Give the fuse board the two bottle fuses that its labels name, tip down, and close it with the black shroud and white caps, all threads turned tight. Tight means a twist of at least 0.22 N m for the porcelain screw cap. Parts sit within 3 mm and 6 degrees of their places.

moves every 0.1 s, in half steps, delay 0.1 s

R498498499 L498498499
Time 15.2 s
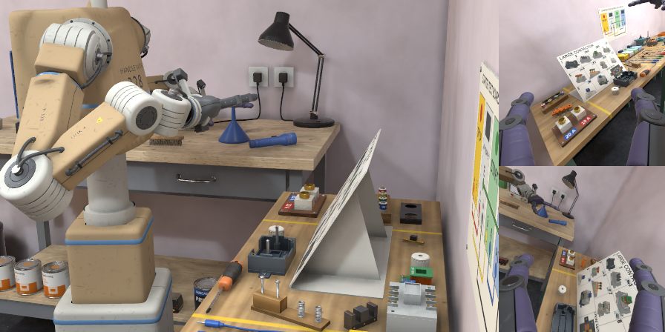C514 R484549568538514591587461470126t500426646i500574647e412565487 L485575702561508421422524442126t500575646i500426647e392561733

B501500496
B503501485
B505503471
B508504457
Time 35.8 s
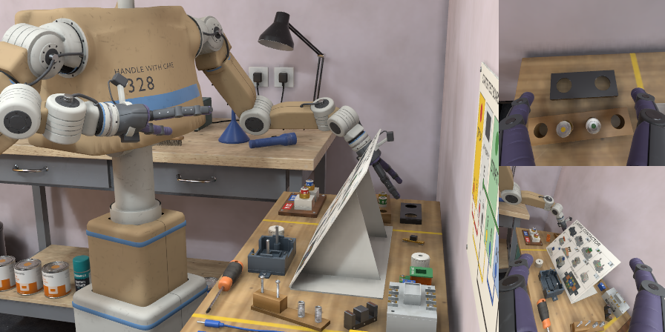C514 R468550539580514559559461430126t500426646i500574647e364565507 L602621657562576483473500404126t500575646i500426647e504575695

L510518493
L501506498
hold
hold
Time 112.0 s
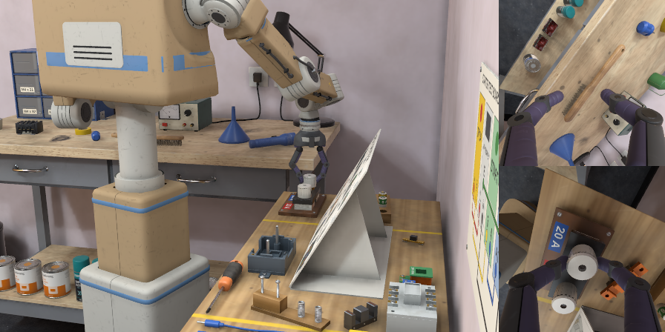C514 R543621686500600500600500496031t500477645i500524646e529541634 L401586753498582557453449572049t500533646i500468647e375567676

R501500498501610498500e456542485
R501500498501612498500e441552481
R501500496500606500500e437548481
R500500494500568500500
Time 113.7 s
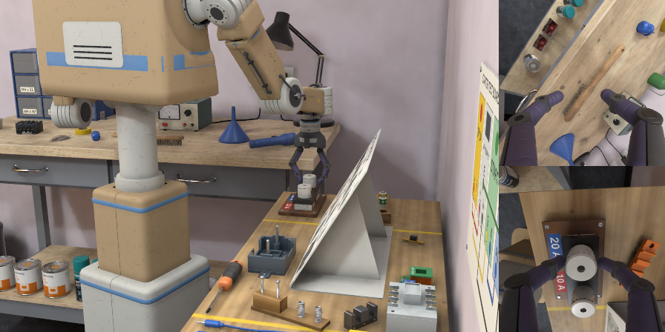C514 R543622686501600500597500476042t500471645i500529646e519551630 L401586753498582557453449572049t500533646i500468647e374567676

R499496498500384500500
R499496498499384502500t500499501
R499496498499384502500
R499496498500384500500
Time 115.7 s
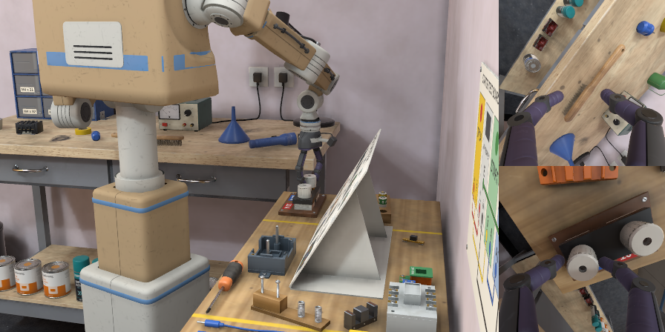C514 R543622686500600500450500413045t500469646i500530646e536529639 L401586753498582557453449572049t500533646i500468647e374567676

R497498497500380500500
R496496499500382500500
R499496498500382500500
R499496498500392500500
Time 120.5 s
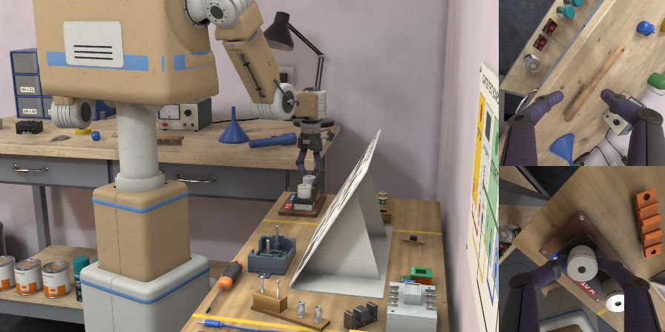C514 R543623687499600500551500414031t500476645i500524646e514554629 L401586753498582557453449572049t500533646i500468647e374567676

Rt500524490i500464483
Rt500508497i500487496
Rt500499500i500501500
R499494498501496498500t500497500i500503500
R499494498501488498500t500497500i500505500
R501496498500450500500t500496500i500506500
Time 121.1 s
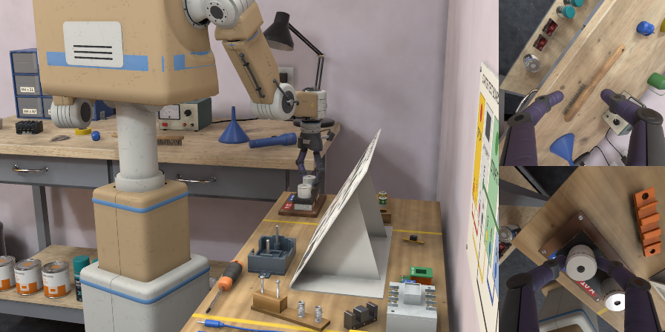C514 R543623686500600500552500414038t500472646i500526646e514554628 L401586753498582557453449572049t500533646i500468647e374567676

R500496500500406500500t500495500
R500498500500384500500t500498500
R498496499500380500500i500501500e540470514
R499496498500382500500
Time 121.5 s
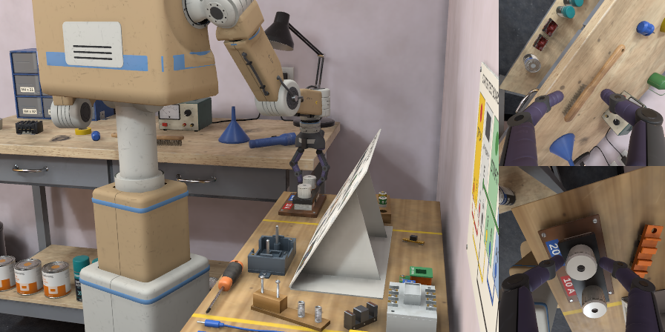C514 R543623686501600500589499455047t500468646i500531646e517552629 L401586753498582557453449572049t500533646i500468647e374567676

R499496498499384502500
R499498498499384502500
R499496498500382500500
R499496498500382500500
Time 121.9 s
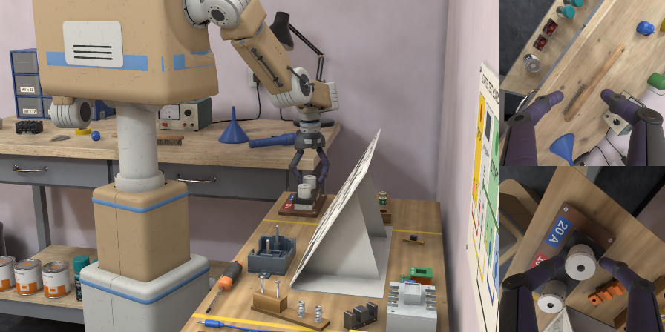C514 R543623686501600500592499538046t500468646i500531646e525546632 L401586753498582557453449572049t500533646i500468647e374567676

R498496499499382502500
R499496498499384502500
R499496498500382500500
R499496498500382500500
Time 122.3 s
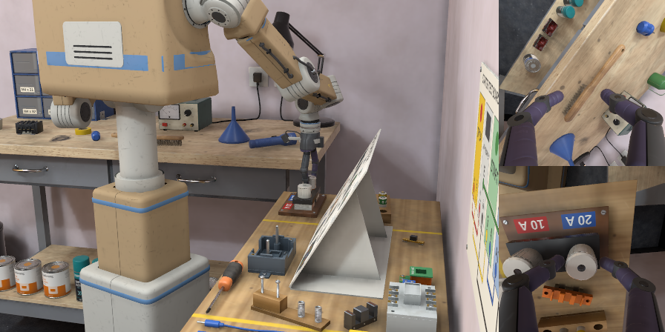C514 R543623686500600500530500595046t500468646i500531646e529541634 L401586753498582557453449572049t500533646i500468647e374567676

R499496498498382499500
R496496499500382500500
R498496499500382500500
R499496498500384500500
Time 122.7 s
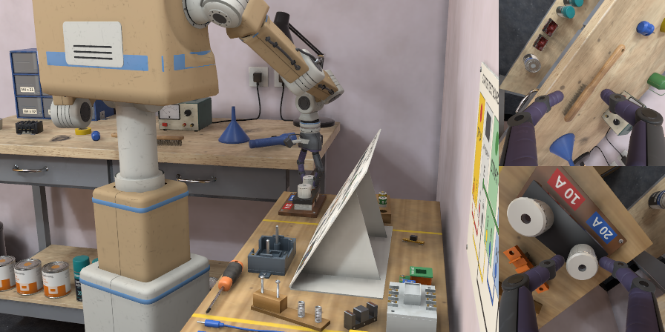C514 R543623686500600500446500584046t500468646i500531646e532537635 L401586753498582557453449572049t500533646i500468647e374567676

R499496498498380499500
R499496498500382500500
R496496499500384500500
R497496497500380500500
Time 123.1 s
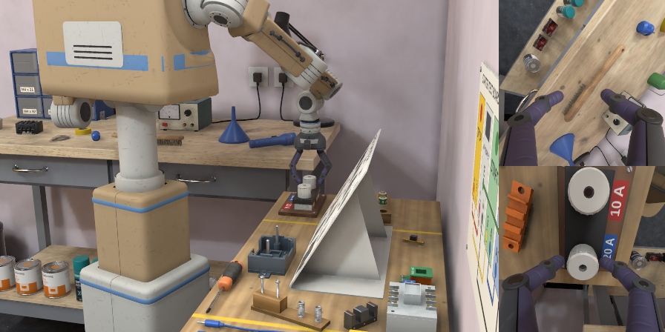C514 R543623686500600500401500515046t500468646i500531646e534534637 L401586753498582557453449572049t500533646i500468647e374567676

R499496498500380500500
R499496498500382500500
R499496498500384500500
R497496497500382500500
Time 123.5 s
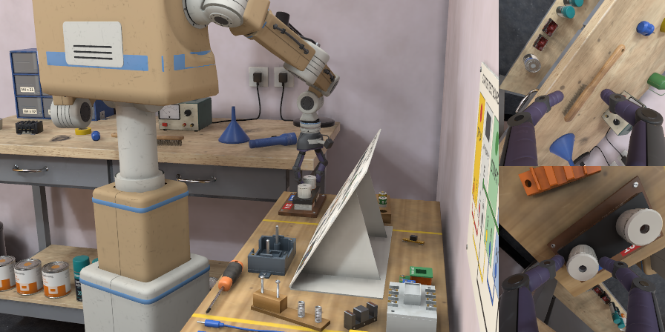C514 R543623686500600500425500433046t500468646i500531646e535531638 L401586753498582557453449572049t500533646i500468647e374567676

R499496498500380500500
R499496498500384500500
R497496497500382500500
R496496499500380500500
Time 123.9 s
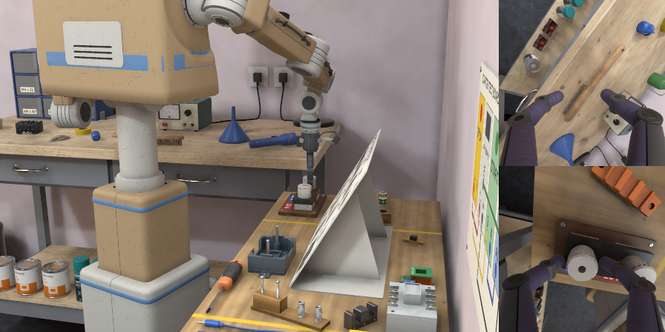C514 R543623686500600500501500400046t500468646i500531646e536527640 L401586753498582557453449572049t500533646i500468647e374567676

R499498498501392498500
R499498498500430500500
R499496498500472500500
hold
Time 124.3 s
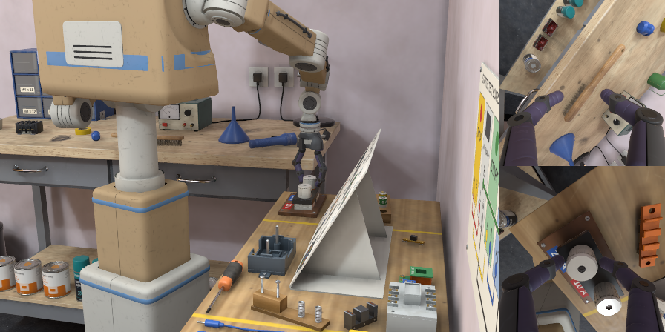C514 R543623686500600500568499427046t500468646i500531646e536524641 L401586753498582557453449572049t500533646i500468647e374567676

hold
Rt500505500i500494500
R499496496500502500500t500502500i500496499
Rt500512497i500481495
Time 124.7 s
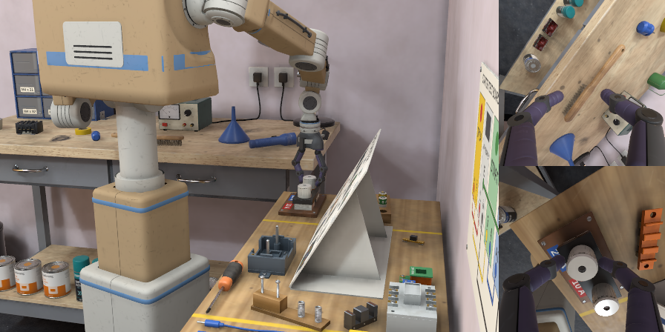C514 R543623686500600500569500428040t500471646i500528646e537524641 L401586753498582557453449572049t500533646i500468647e374567676

R497498497500510500500t500504500i500496500
R497498497500546500500t500501500
R497496497500586500500t500512497i500482495
R499498498500608500500t500524491i500464483
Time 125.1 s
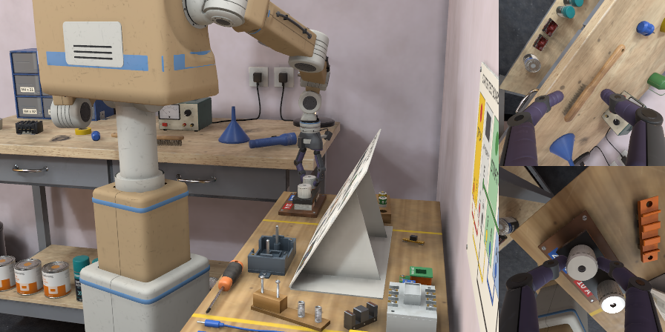C514 R543623686500600499543499410034t500474645i500525646e536526641 L401586753498582557453449572049t500533646i500468647e374567676

R498498499502612501500t500530487i500457476
R499496498500610500500
R499496498500612500500t500530486i500456475
R498496499501610498500
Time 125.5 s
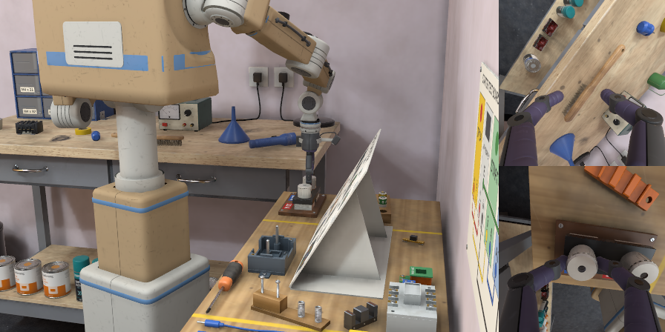C514 R543623686500600500474500404031t500476645i500524646e536528640 L401586753498582557453449572049t500533646i500468647e374567676

R499496498501612498500
R499496498500610500500
R498496499500612500500
R498496499500612500500
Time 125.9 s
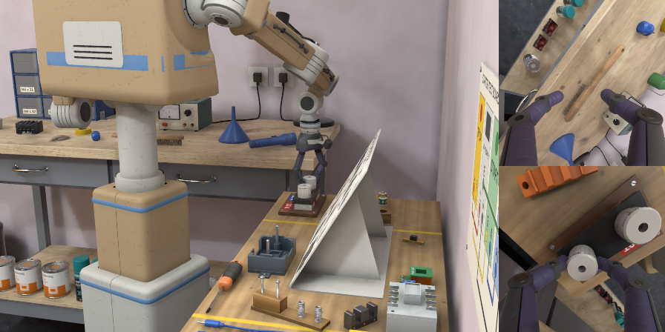C514 R543623686500600499408500462031t500476645i500524646e534531639 L401586753498582557453449572049t500533646i500468647e374567676

R498496499502612499500
R500496500502612499500
R501496498500610500500
R500496500500614500500
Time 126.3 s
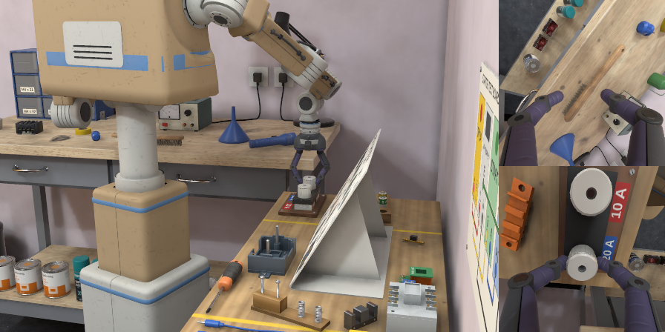C514 R543623686500600500409500541031t500476645i500524646e533534637 L401586753498582557453449572049t500533646i500468647e374567676

R500496500501612498500
R501496498501612498500
R501496498502612501500
R501496498502612501500e488520492
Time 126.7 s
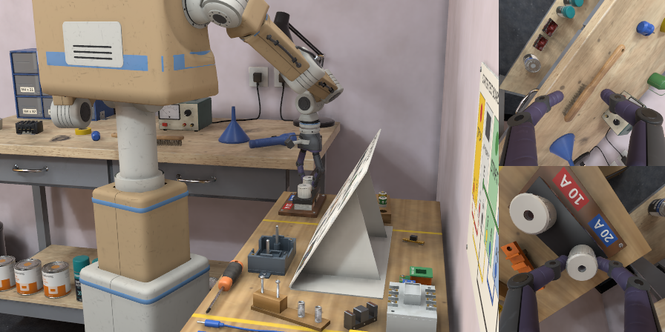C514 R543623686500600500467500594031t500476645i500524646e532537635 L401586753498582557453449572049t500533646i500468647e374567676

R501496498500614500500
R501496498501610498500
R501496498501612498500
R501496498500612500500
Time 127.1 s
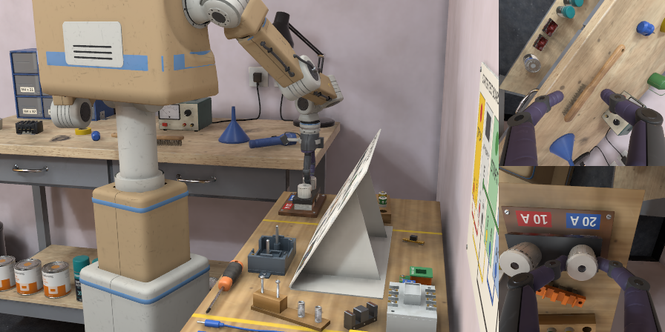C514 R543623686500600500546500589031t500476645i500523646e528542633 L401586753498582557453449572049t500533646i500468647e374567676

R501496498500612500500
R501496498501610498500
R501496498501612498500
R501496498500612500500
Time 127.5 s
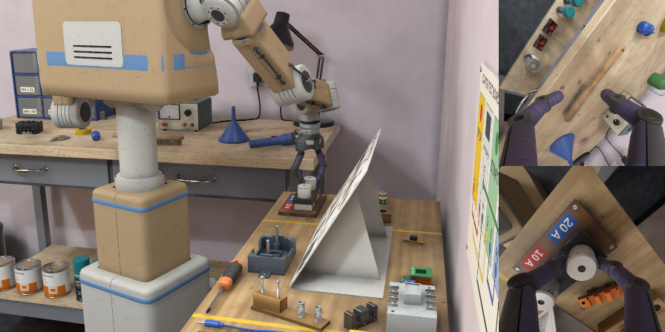C514 R543624686500600500596500527031t500476645i500523646e524547632 L401586753498582557453449572049t500533646i500468647e374567676

R501496498500610500500
R501496496501610498500
R501496498501612498500
R501496498501610498500
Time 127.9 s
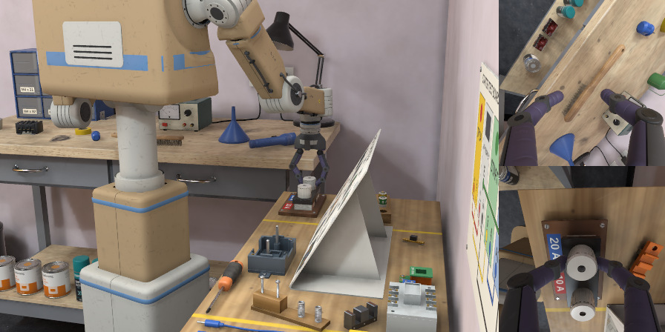C514 R543624687500600500586500449031t500476645i500523646e517552630 L401586753498582557453449572049t500533646i500468647e374567676

R498496493501604498500
R494496492501568498500
R499496498501528498500e503498503
hold
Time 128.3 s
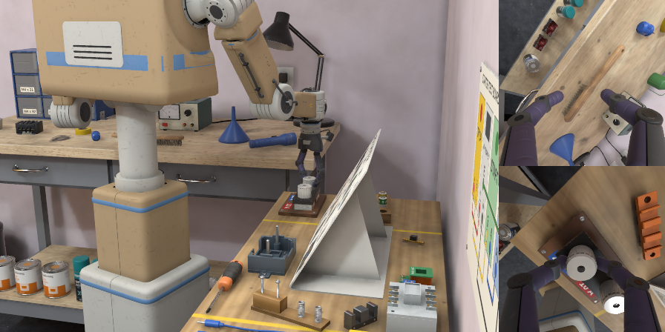C514 R544623687500600500551500414031t500475645i500523646e514554629 L401586753498582557453449572049t500533646i500468647e374567676

hold
hold
hold
Re493502502
Re485506500
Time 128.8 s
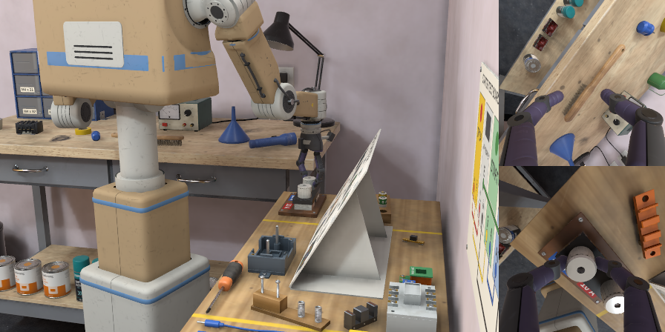C514 R544623687501600500551500414031t500475645i500522646e513554628 L401586753498582557453449572049t500533646i500468647e374567676

Re483506501
hold
Rt500521493i500470487e489504503
Rt500505499i500492498
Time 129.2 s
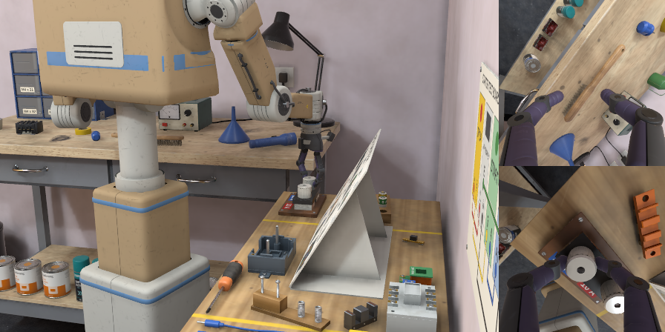C514 R544623687500600500551500414031t500475645i500522646e511555628 L401586753498582557453449572049t500533646i500468647e374567676

R495498496500500500500t500498500i500501500
Rt500497500i500503500
R495492496t500495500i500507500
R496476499t500494500i500508500
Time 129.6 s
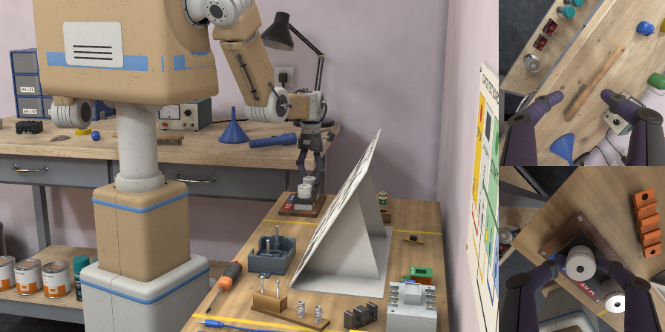C514 R543623686500600500550500413037t500472645i500525646e509556628 L401586753498582557453449572049t500533646i500468647e374567676

R497458497505498497500t500494500
R489450486513498491500t500498500
R482450470520498487500
R472448454525500485500
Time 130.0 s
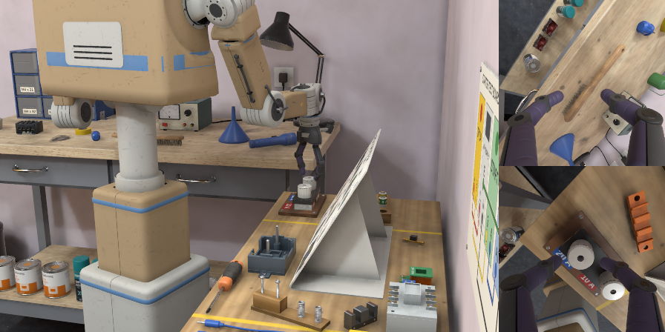C514 R542616685503600505551502414050t500466646i500532646e506559624 L401586753498582557453449572049t500533646i500468647e374567676

R466444446528500483500
R464444444528498481500
R468448447528498481500
R473456457523500486500
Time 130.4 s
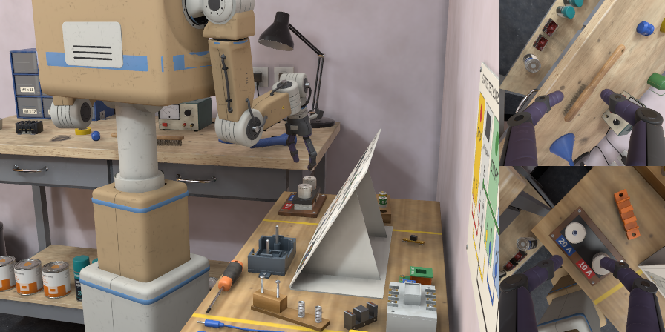C514 R536605675515596524552513416050t500466646i500533646e491566607 L401586753498582557453449572049t500533646i500468647e374567676

R482468470515500490500
R492484485508500494500
R497494495
hold
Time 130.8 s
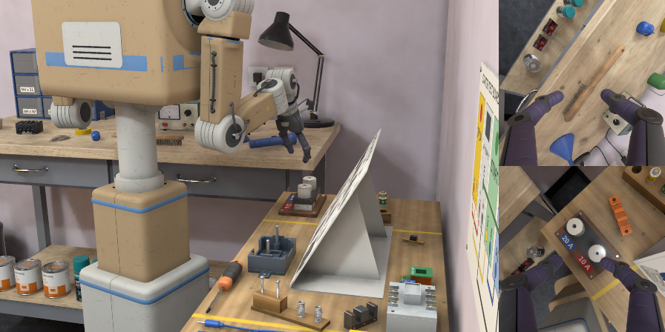C514 R533598669522591536553520417050t500466646i500533646e482567597 L401586753498582557453449572049t500533646i500468647e374567676

hold
hold
hold
hold
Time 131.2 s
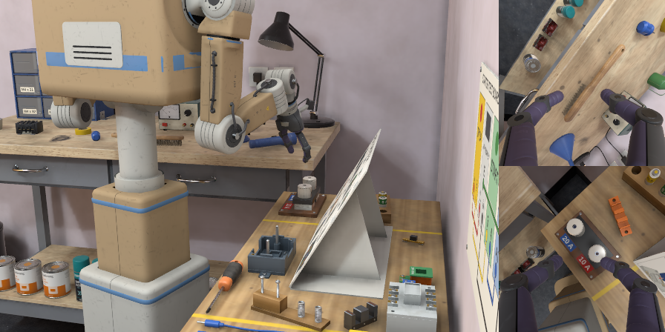C514 R533598669523591536553520417050t500466646i500533646e482567597 L401586753498582557453449572049t500533646i500468647e374567676

hold
hold
hold
hold
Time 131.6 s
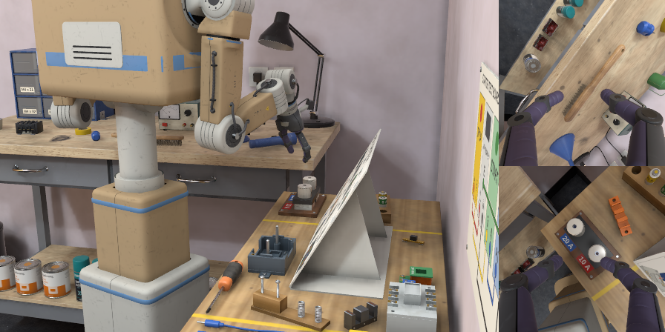C514 R533598669522591536553520417050t500466646i500533646e481567597 L401586753498582557453449572049t500533646i500468647e374567676

done
